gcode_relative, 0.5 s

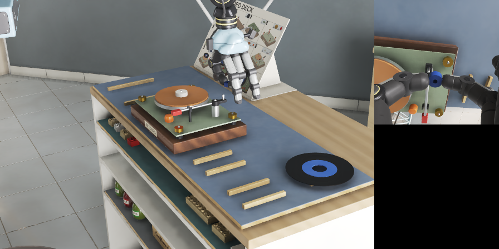R 743 -115 162, 1 -2 -100, 30 -95 2, 17, tips 0 -23 157, 30 97 176, 0 17 159, -30 94 176. Base. Camera 291 -1661 795, 19 89 -42, 97 -22 -4

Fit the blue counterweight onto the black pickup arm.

G91 G1 X-11.1 Y7.6 Z-20.3 A0.2 B0.2 C-6.9 S1.8
